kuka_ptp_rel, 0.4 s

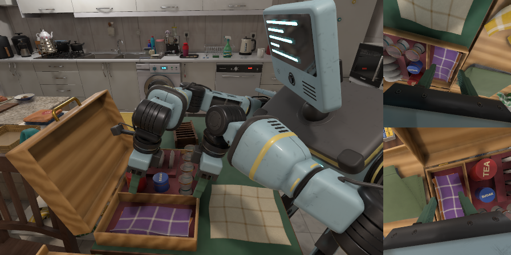R joints 142 17 -93 68 87 -96 -99, 661 -138 979, 27 -16 -95, -52 -85 0, 53. L joints 140 11 -82 92 -88 89 -129, 517 -45 977, 25 -17 -95, 53 85 -1, 53. Torso joints 287. Base. Camera 734 342 1386, -41 -79 -46, -89 46 -1

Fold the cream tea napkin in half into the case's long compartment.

R: PTP_REL {A1 0.03, A2 0.09, A3 0.02, A4 0.18, A5 0.01, A6 -0.02, A7 0.09}
L: PTP_REL {A1 0.07, A2 -0.13, A3 0.03, A4 -0.09, A5 0.03, A6 0.05, A7 0.04}
SET_base({forward -36.5, left 29.6, turn_left 0.27})
